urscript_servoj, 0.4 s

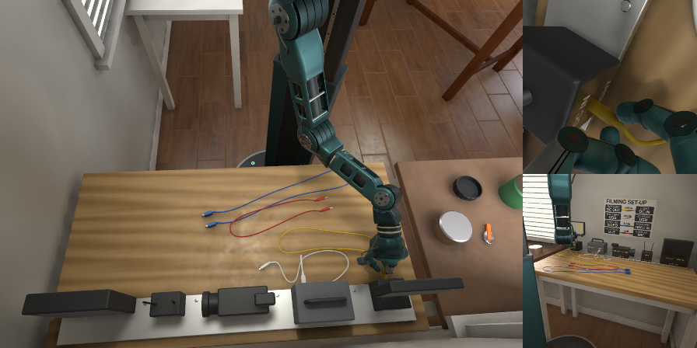R joints -68 19 81 140 48 58, 349 489 58, 25 35 -90, -84 -40 -38, 24, tips 0 29 107, 14 8 152, -14 8 152. Torso joints 725. Base. Camera 678 224 967, -42 -20 -89, -49 87 3
servoj([-1.1877, 0.3366, 1.4079, 2.4458, 0.8395, 1.0042])
rq_move(213)
set_thumb([0.000, 0.029, 0.107])
set_index([0.014, 0.008, 0.152])
set_middle([-0.014, 0.008, 0.152])
set_torso([0.725])
set_base([0.000, 0.000, 0.0000])

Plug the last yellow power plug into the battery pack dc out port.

servoj([-1.1724, 0.3386, 1.5230, 2.5183, 0.9230, 0.8960])
rq_move(214)
set_thumb([0.000, 0.030, 0.106])
set_index([0.014, 0.007, 0.152])
set_base([0.000, 0.000, 0.0001])
